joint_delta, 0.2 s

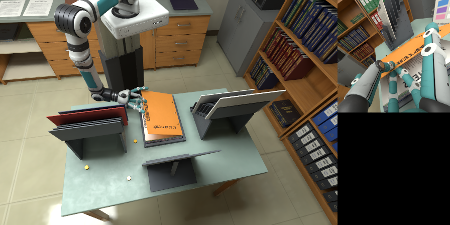R joints 56 81 104 71 76 -11, 405 -97 121, 57 79 -21, -3 -23 -97, 0, tips 0 -8 146, 100 -32 140, 6 5 146, -5 4 146, -89 -29 145. Torso joints 897. Base. Camera 990 -401 978, -43 37 -82, 56 83 8

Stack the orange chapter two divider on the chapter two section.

R501507492499481507512t501521485i500500500m485482483r513485486l500500500 B500500500
